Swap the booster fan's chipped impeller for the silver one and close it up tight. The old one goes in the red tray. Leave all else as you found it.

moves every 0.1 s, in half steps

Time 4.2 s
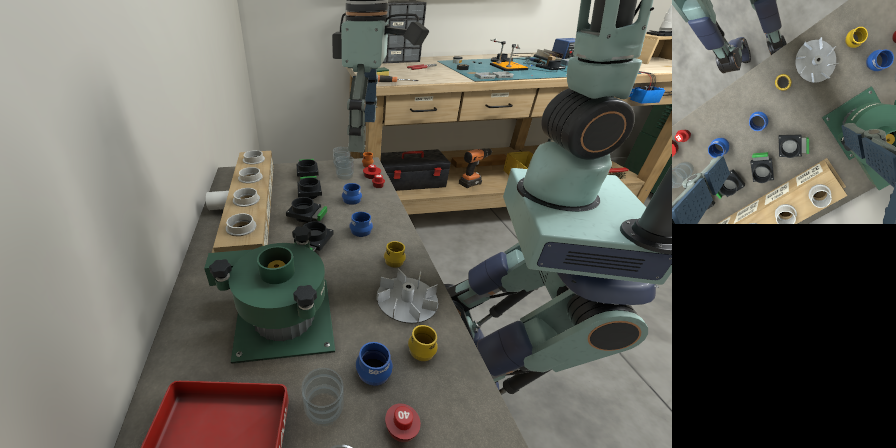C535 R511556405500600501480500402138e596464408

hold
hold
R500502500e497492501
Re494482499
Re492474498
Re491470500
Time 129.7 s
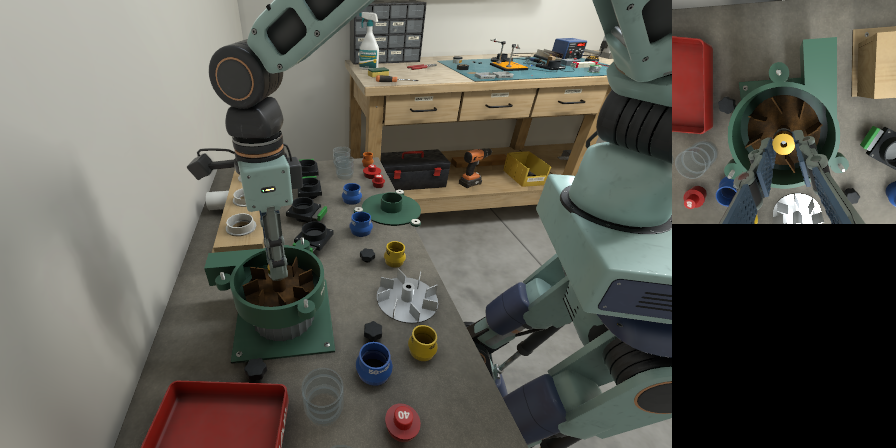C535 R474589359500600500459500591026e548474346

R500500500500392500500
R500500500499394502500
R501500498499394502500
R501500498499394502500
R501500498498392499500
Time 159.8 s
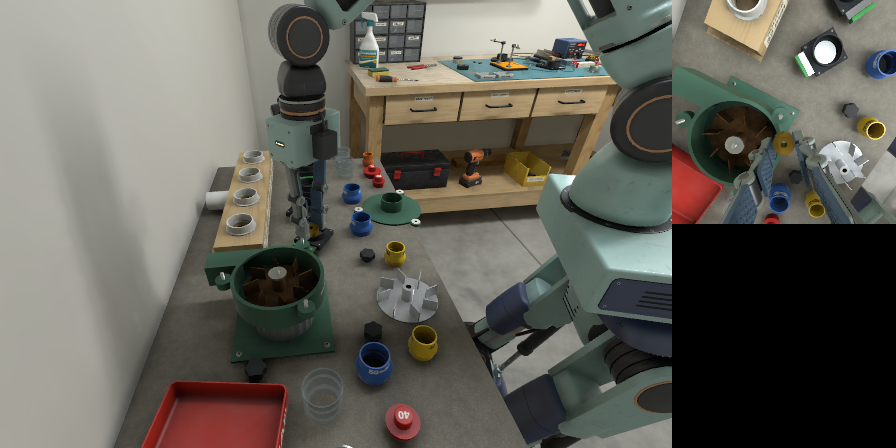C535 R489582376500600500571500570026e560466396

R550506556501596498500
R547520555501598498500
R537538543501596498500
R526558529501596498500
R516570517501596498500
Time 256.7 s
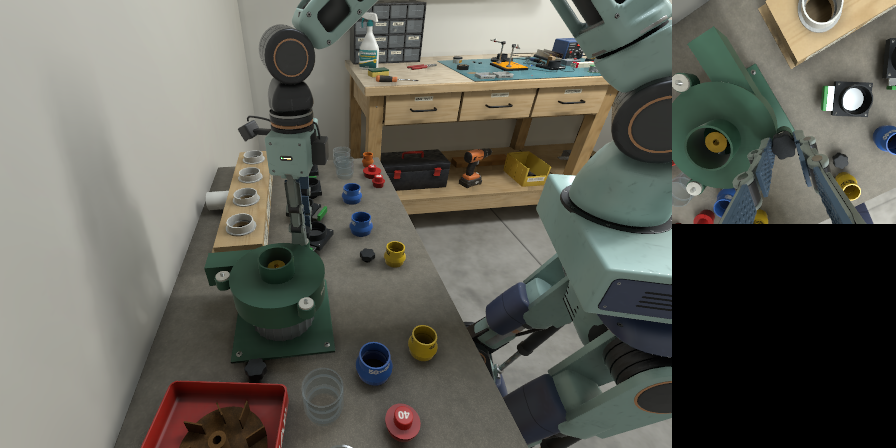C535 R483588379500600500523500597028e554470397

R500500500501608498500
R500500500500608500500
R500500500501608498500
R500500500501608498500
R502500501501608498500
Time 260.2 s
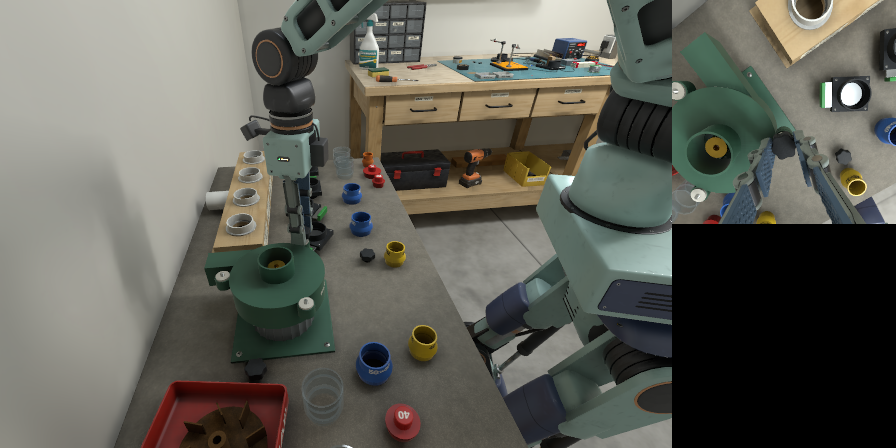C535 R483588379500600500521500598028e550473344

hold
R500498500
hold
R500502500500492500500
R500502500500454500500
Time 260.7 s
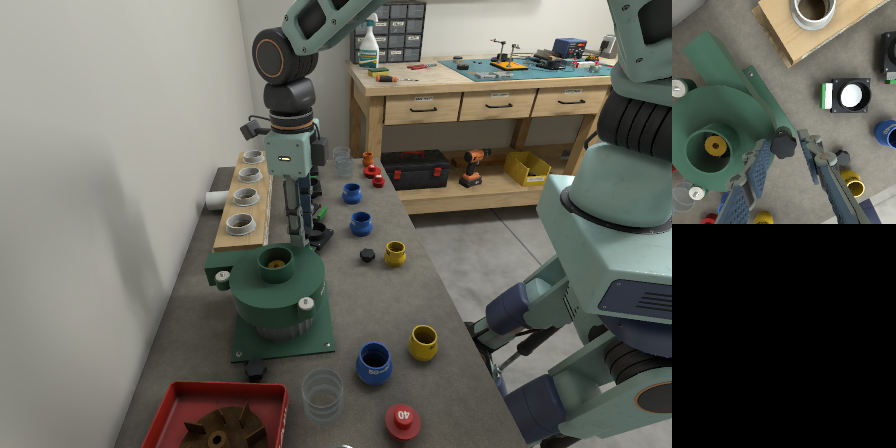C535 R483588379500600500514500599040e550473344

R500500500500412500500
R500500500500394500500
R500500500497392501500
R500500500497392501500
R500498500500392500500
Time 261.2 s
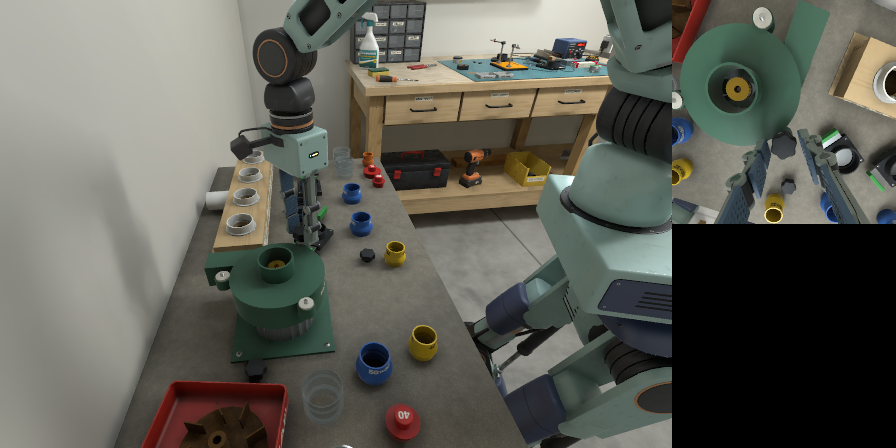C535 R483588379500600500425500566040e551469353

R500500500500392500500
R500500500499392502500
R500500500499392502500
R501500498500392500500
R500500500500392500500
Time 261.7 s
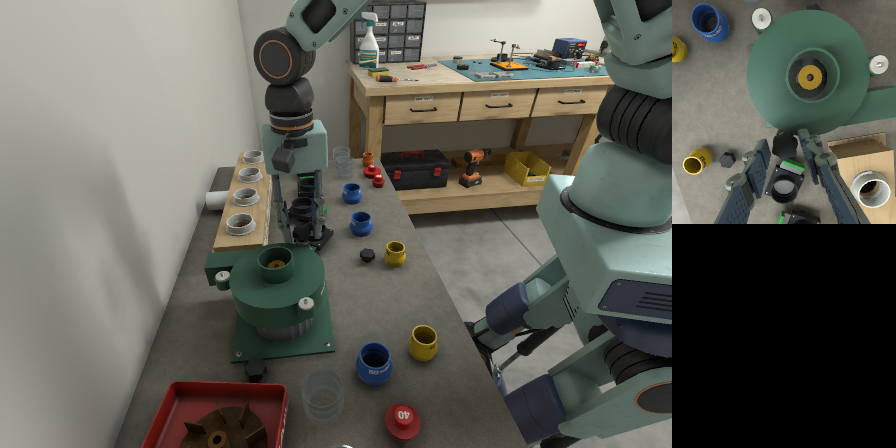C535 R483588379500600500405500469040e552467362

R500500500499392502500
R500500500499392502500
R500500500500392500500
R500500500500392500500
R500500500500390500500
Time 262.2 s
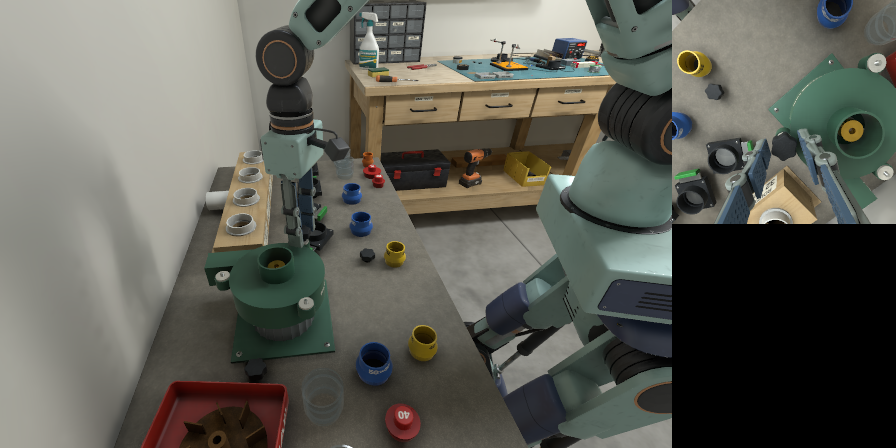C535 R483588379500600500478500403040e553466370

R500500500500392500500
R500500500500392500500
R500500500498390499500
R500500500498390499500
R500500500499392502500
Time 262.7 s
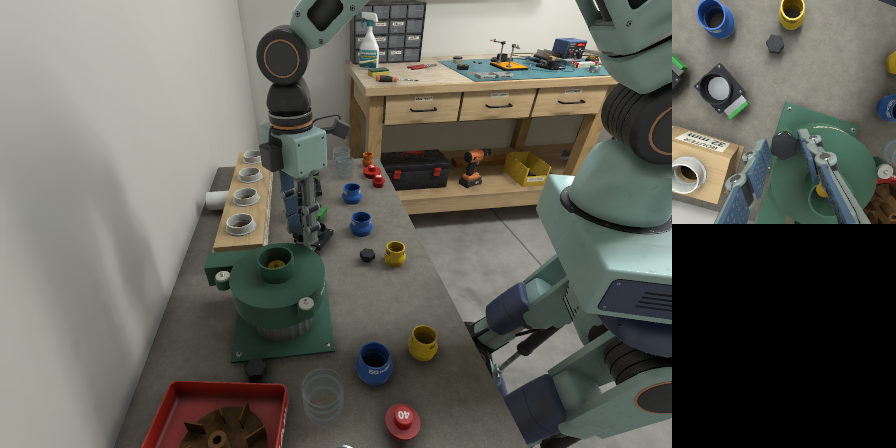C535 R483588379500600500572500431040e553466379

R501500498499394502500
R500500500500392500500
R500500500500390500500
R500500500499392502500
R500500500499392502500
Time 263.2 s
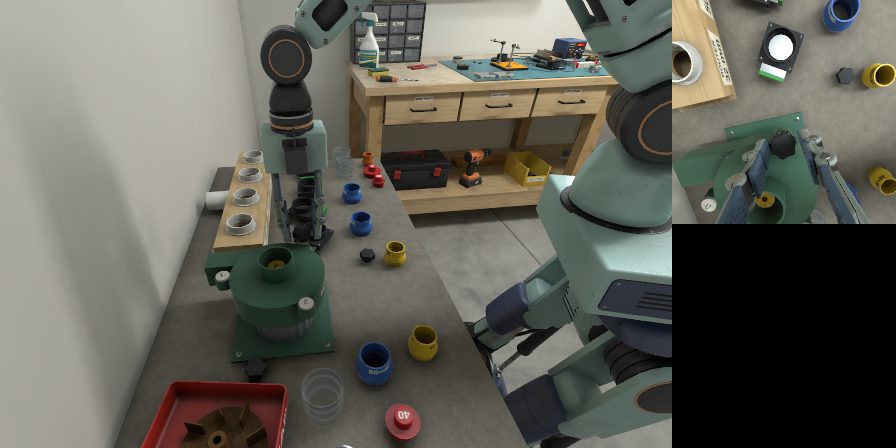C535 R483588379500600500596500526040e554467387

R500500500500392500500
R500502500500392500500
R500502500499392502500e500508527
R500500500499392502500
R500500500500392500500
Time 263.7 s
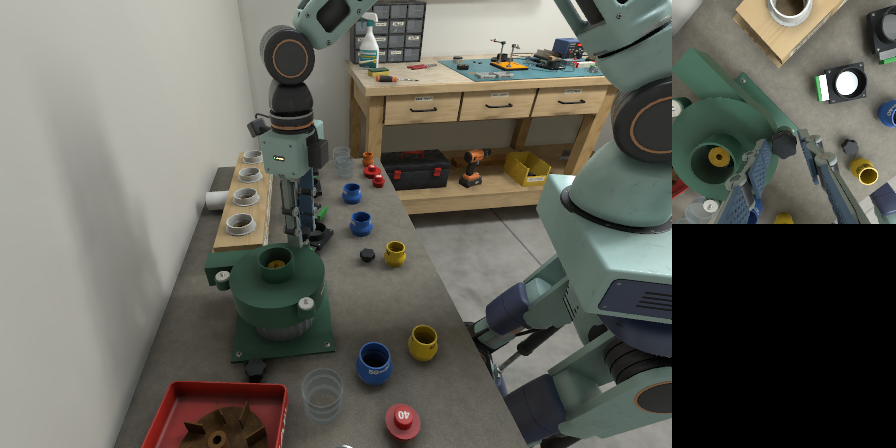C535 R483588379500600500527500596040e554469395

R500500500500400500500
R500500500500438500500
R500500500500480500500
hold
hold
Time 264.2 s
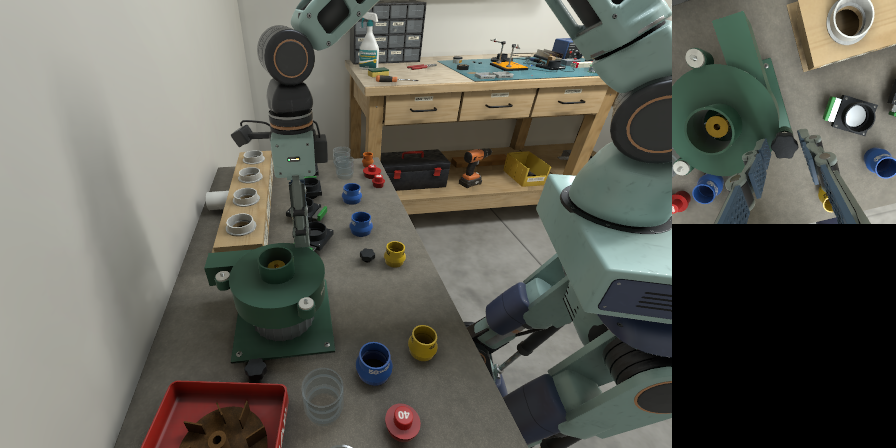C535 R483588379500600500489500599040e554471400

R502500501500500500460
hold
hold
hold
hold
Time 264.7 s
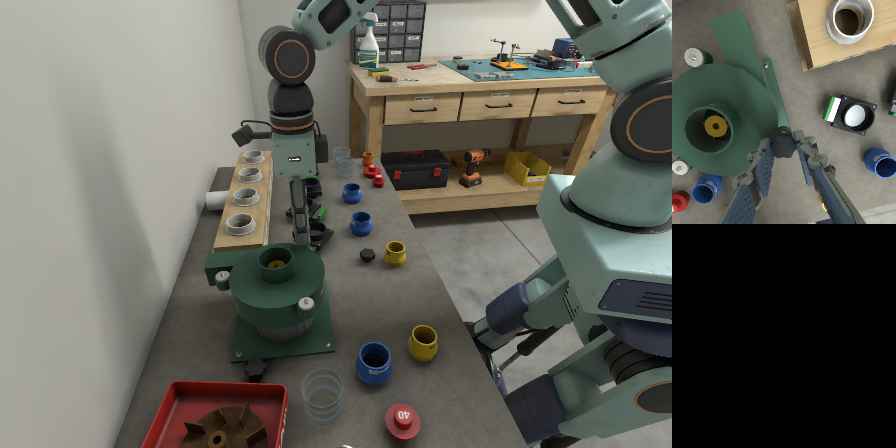C535 R483588379500600501489499599029e554471400

hold
R498500499500508500500
R498500499498546499500
R498500499500586500500
R498500499500606500500
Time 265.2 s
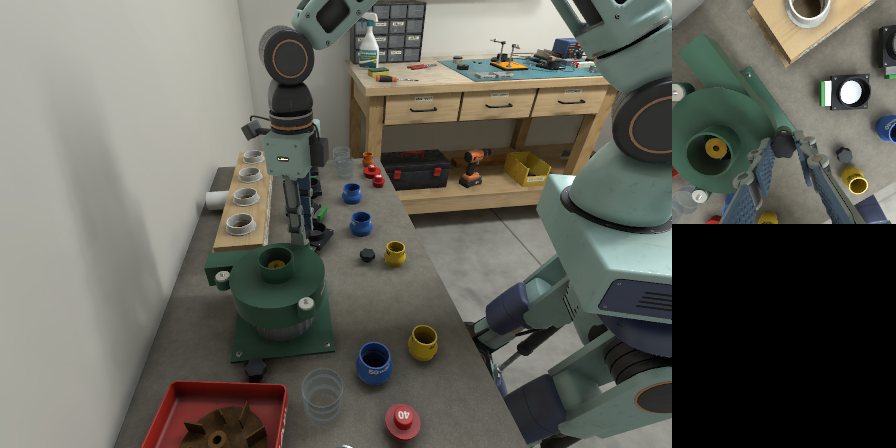C535 R483588379500600500532500595028e554470397

R500500500500608500500
R500500500500608500500
R500500500500610500500
R500500500501608498500
R500500500501608498500
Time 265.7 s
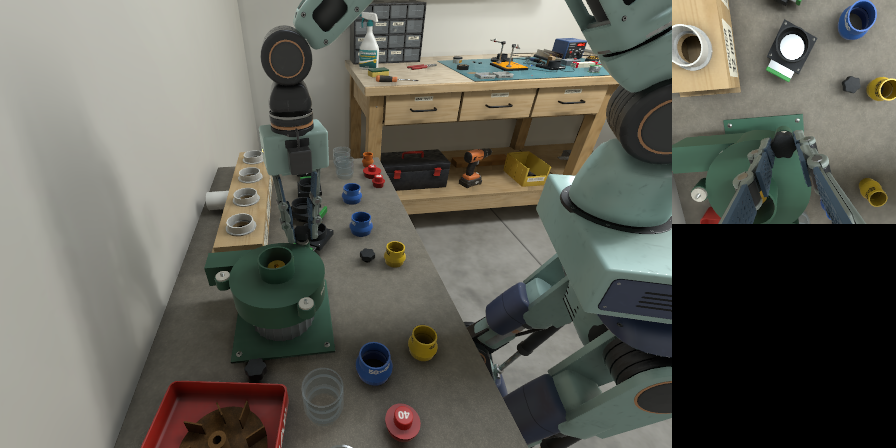C535 R483588379500600500598500521028e554467388

R502500501501608498500
R502500501501608498500
R502500501501608498500
R502500501499608497500
R504500502499608497500
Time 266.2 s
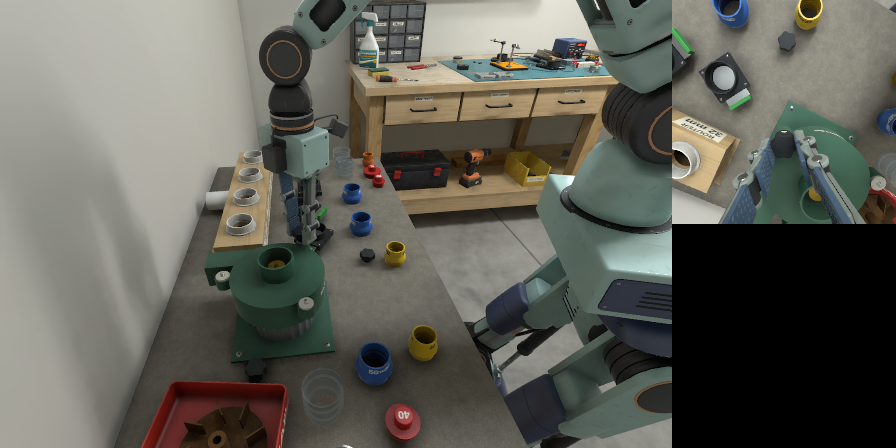C535 R483588379499600500568501427028e554466379

R504500502499608497500
R504500502499610497500
R504500500497608496500
R504500500497608496500
R504500500497608496500
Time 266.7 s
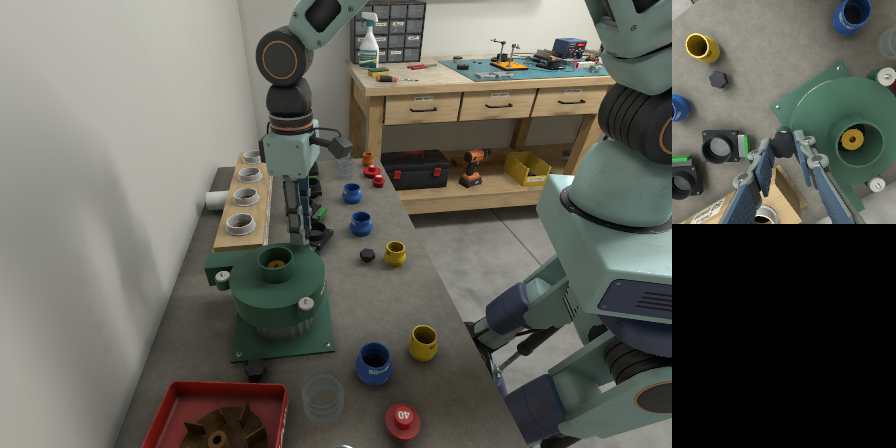C535 R483588379499600501472501404028e553466371

R504500500499608497500
R503500499498608499500
R504500497498608499500
R504500497498608499500
R504500497498608499500
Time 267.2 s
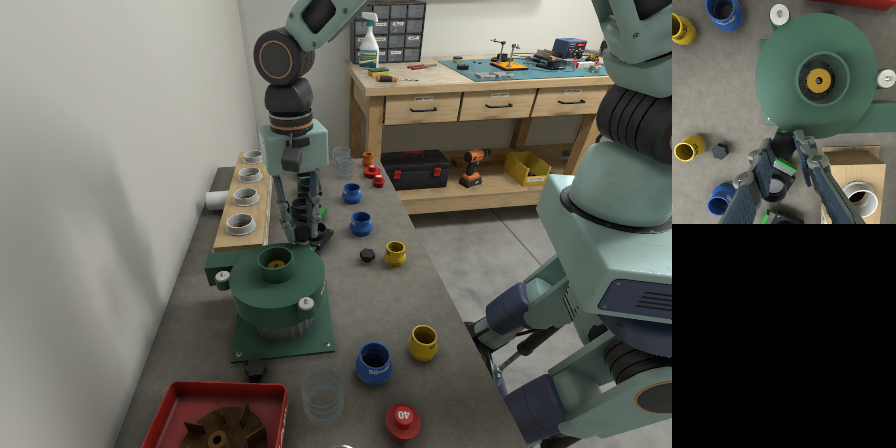C535 R483588379500600500403500474028e552467363

R504500497500608500500
R502500496501610498500
R501500498501608498500
R501500498501608498500
R501500498499608497500
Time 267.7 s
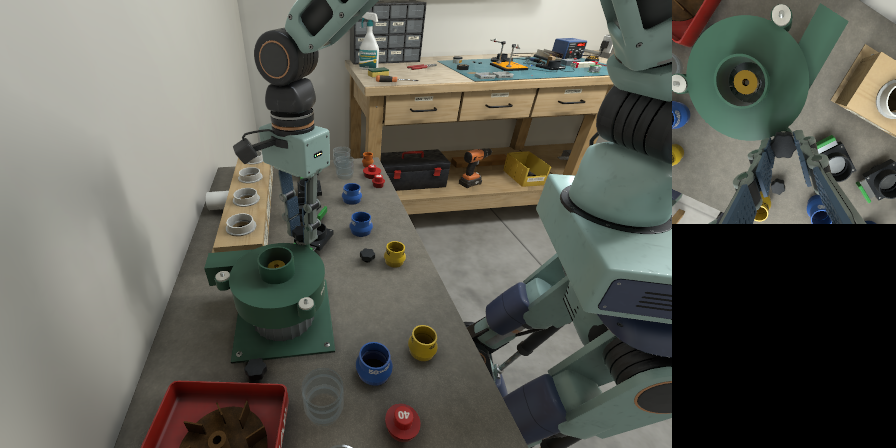C535 R483588379499600500429499570028e551468354

R499500497499608497500
R499500497499608497500
R498500499498608499500e493520461
R498500499498602499500
R498500499498564499500
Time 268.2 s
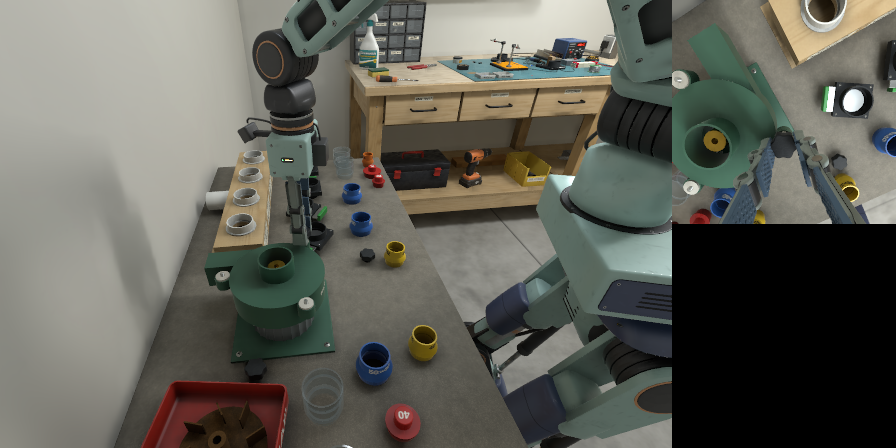C535 R483588379500600500517500599028e550473344

hold
hold
hold
R499500502500500500512
hold
hold
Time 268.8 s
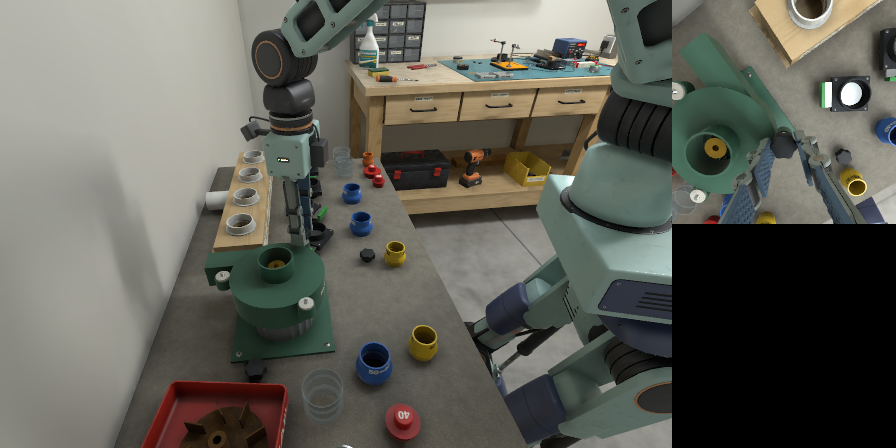C535 R483588379500600501521499598035e550474343

hold
R501500498
hold
R500500500500474500500
R500500500500430500500
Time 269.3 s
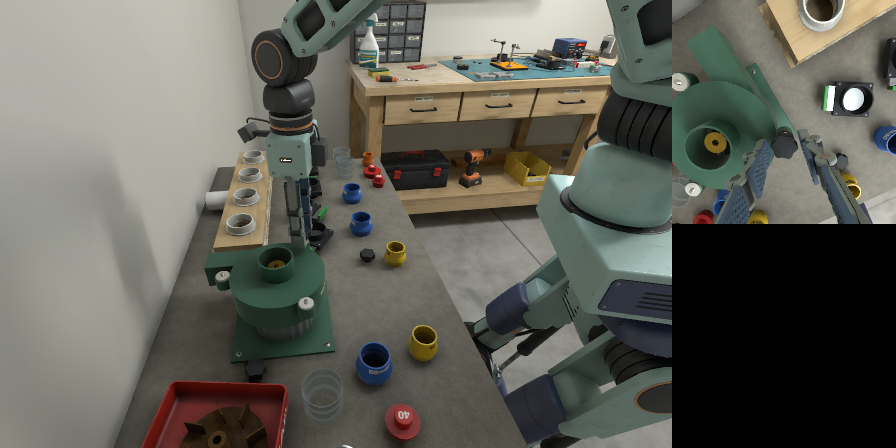C535 R483588379500600500506500600040e550473344

R499500502499402502500
R502500501499392502500
R502500501500392500500
R500500500500392500500
R498500499500392500500
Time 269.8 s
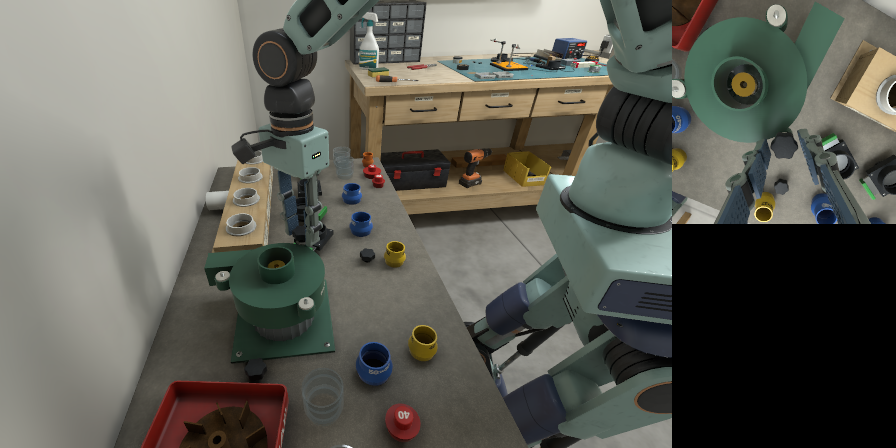C535 R483588379500600500418500557040e551469353

R500500500500392500500
R500498500497392501500
R500498500497392501500
R500500500500392500500
R500500500500392500500
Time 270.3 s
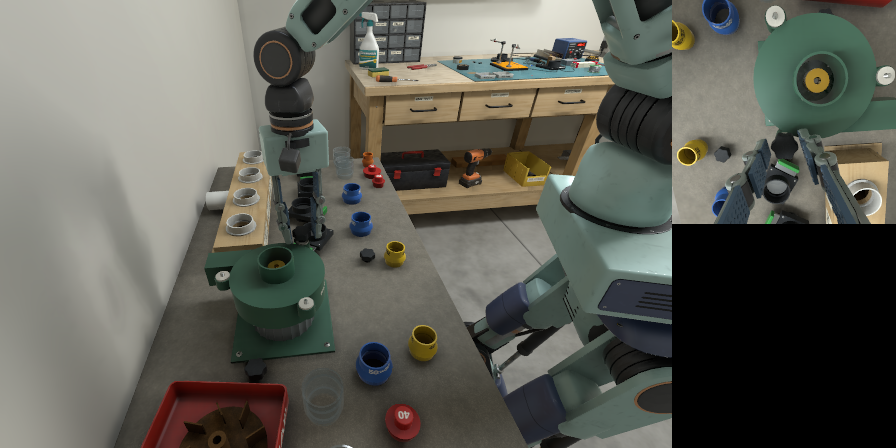C535 R483588379500600500405500469040e552467362

R500500500499392502500
R500500500499392502500
R501500498500392500500
R500500500500392500500
R499500502500392500500
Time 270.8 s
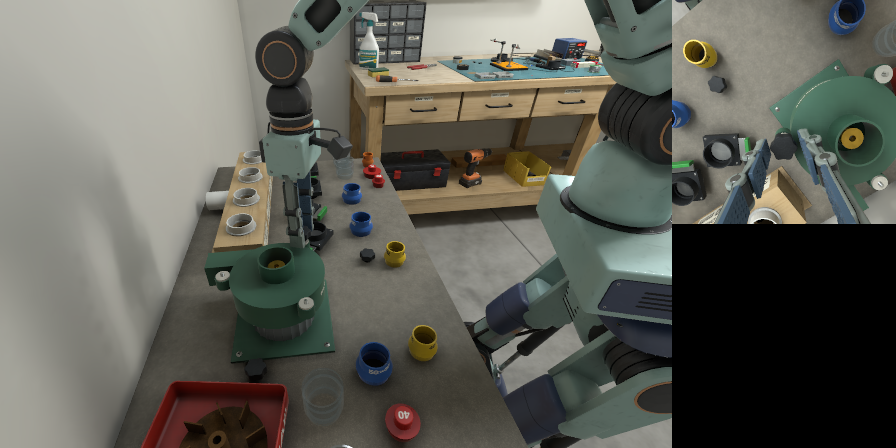C535 R483588379500600500488500401040e553466371

R500500500500392500500
R500500500500392500500
R500500500497392501500
R500500500497392501500
R500502500500390500500
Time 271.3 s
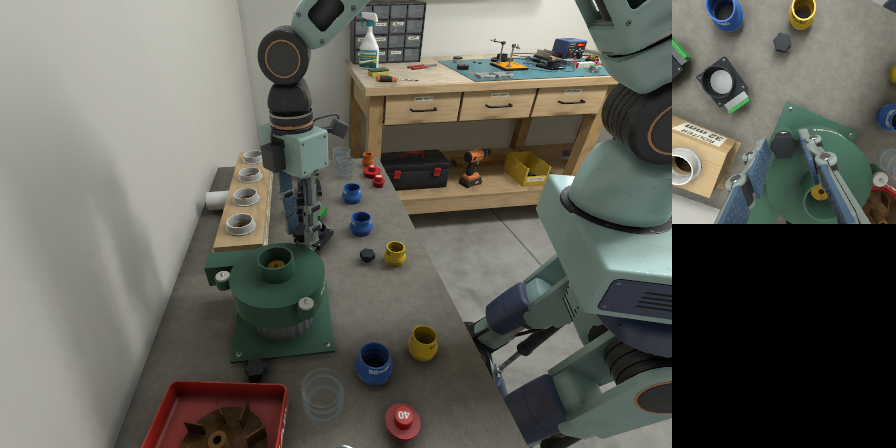C535 R483588379500600500572500430040e554466379

R501502498500392500500
R500500500499392502500
R502500501499392502500
R502500501500394500500
R500500500500392500500
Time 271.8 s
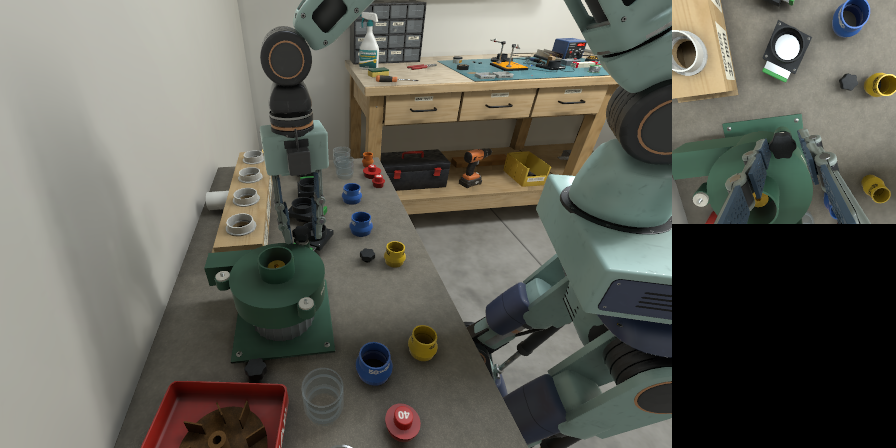C535 R483588379500600500593500536040e554468388

R498500499499390502500
R500500500499392502500
R500500500499394502500
R500500500500392500500
R500500500500392500500
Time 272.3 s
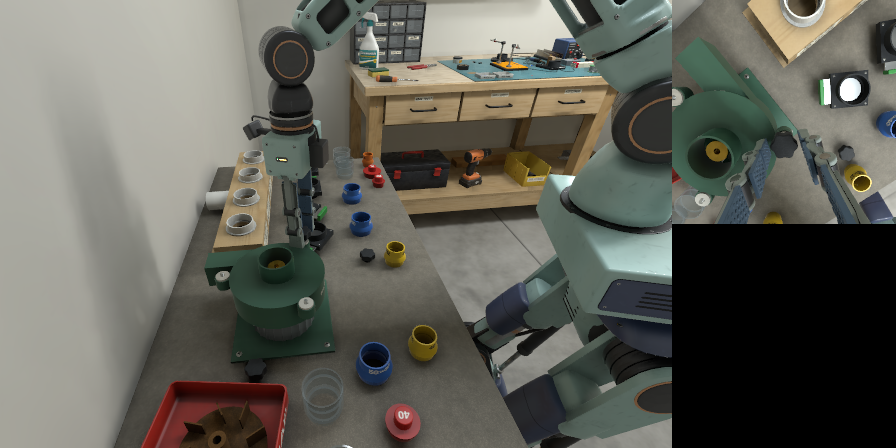C535 R483588379500600500517499599040e554470397

R500500500499418502500
R500500500499462502500
R500500500500490500500
hold
hold
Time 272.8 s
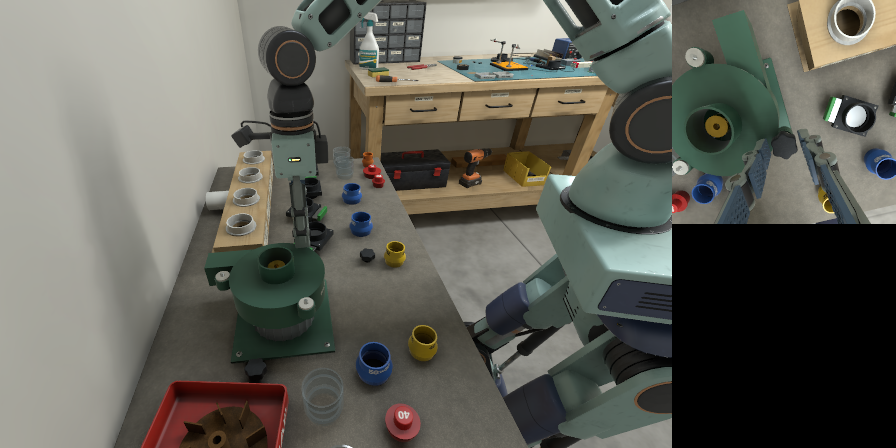C535 R483588379500600500489500599040e554472401

R500500500500502500460
hold
hold
hold
hold
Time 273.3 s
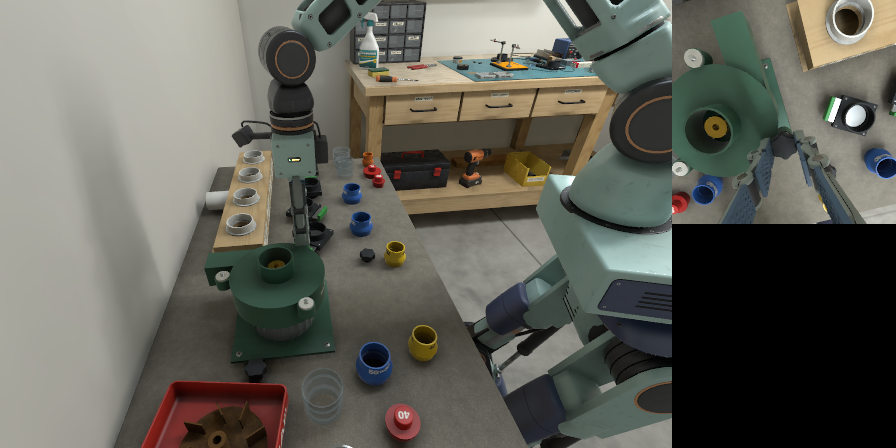C535 R483589379500600500489500599029e554472401

hold
R500500500500524500500
R500500500500568500500
R500500500500598500500
R500500500501608498500
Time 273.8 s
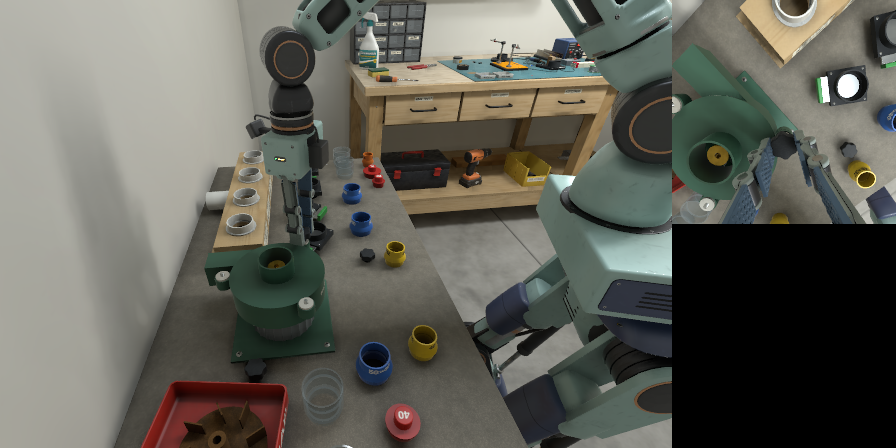C535 R483588379500600500542500591028e554470397

R500500500499608497500
R500500500501608498500
R500500500501610498500
R500500500501608498500
R502500501501608498500
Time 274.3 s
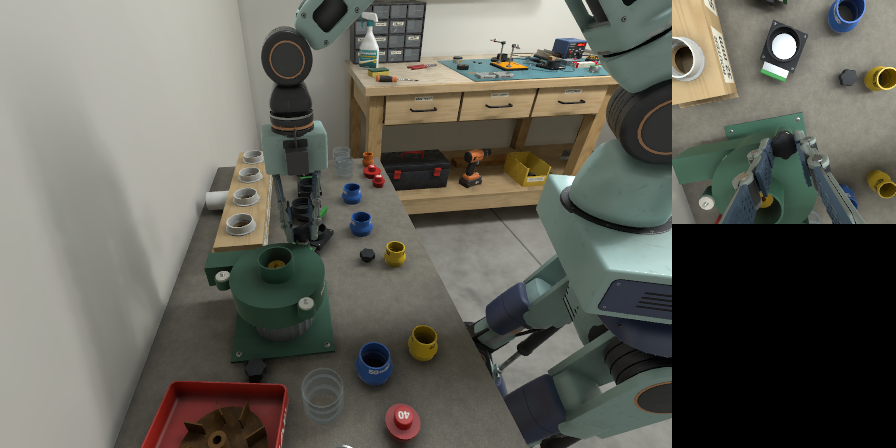C535 R483588379499600500599501510028e554467388

R502500501501608498500
R502500501501608498500
R502500501499608497500
R502500501499608497500
R503500499500608496500
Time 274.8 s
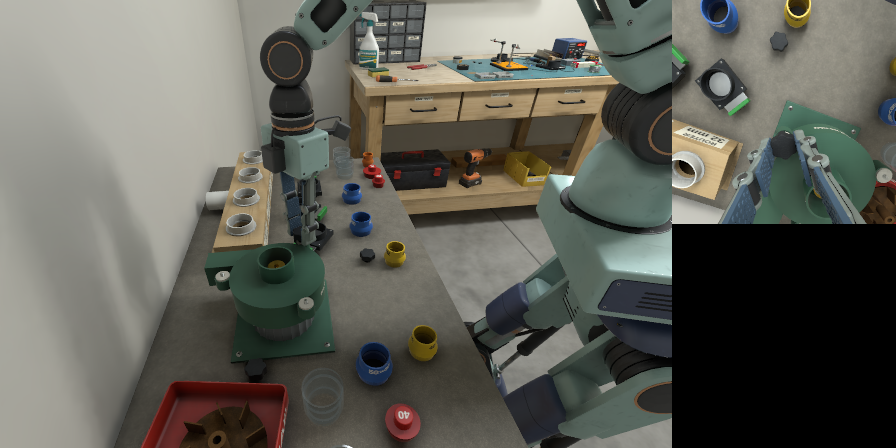C535 R483588379499600500560501420028e554466379

R503500499500610496500
R503500499499608497500
R503500499499608497500
R503500499496608498500e495502466
R503500499498610499500
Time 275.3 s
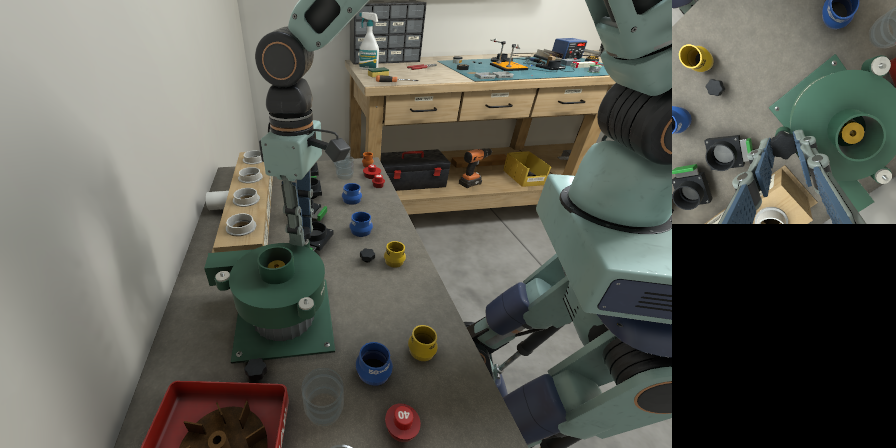C535 R483588379500600501462501407028e553466370

R503500499498608499500
R503500499498608499500
R503500499498608499500
R503500499498608499500
R503500499498608499500
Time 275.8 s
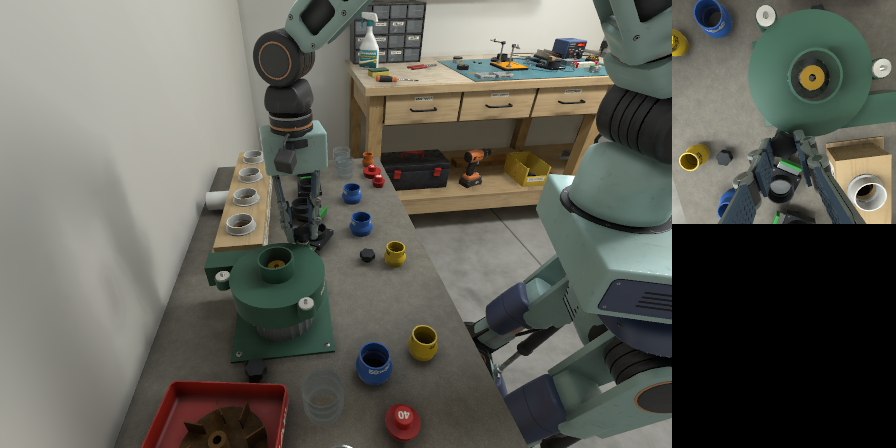C535 R483588379500600500401500485028e552467361

R504500497500608500500
R503500499500608500500
R503500499500608500500
R501500498501608498500
R501500498501608498500
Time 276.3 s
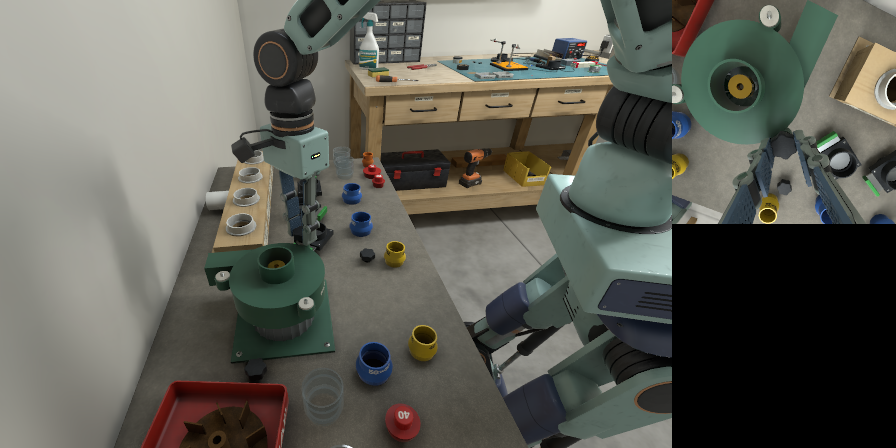C535 R483588379500600500435500576028e551469353

R501500498501610498500
R501500498499612497500
R501500498499612497500
R500500500500590500500
R500500500500544500500
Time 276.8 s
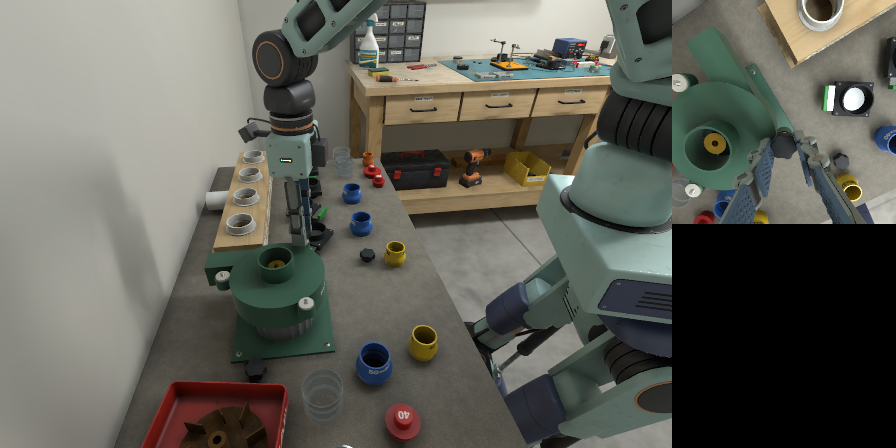C535 R483588379500600500517500599029e550473344

R502500501500516500500
hold
hold
R503500499500504500516
hold
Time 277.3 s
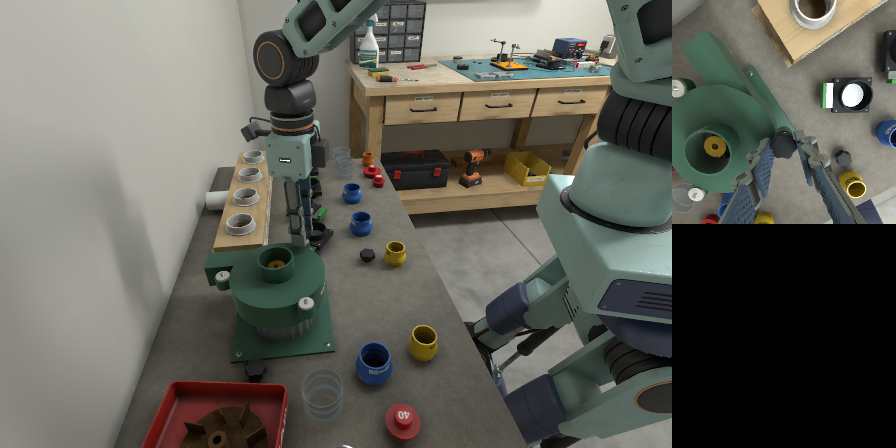C535 R483588379500600500519500598034e550473344

R500500500
hold
R498488499500500500500
R498464499500494500500
R493452479500474500500
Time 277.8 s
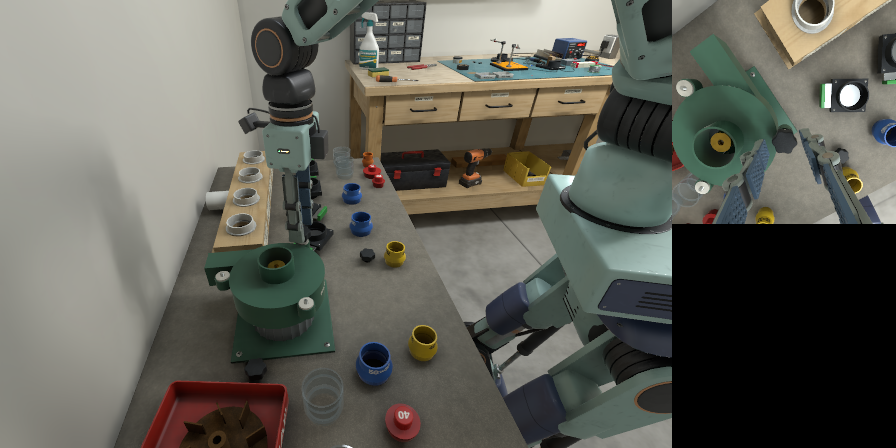C535 R483583379500600500516500599044e551472344

R483458445500446500500
R471474414500428500500
R468490403501424498500
R466500398500422500500
R467502396500422500500
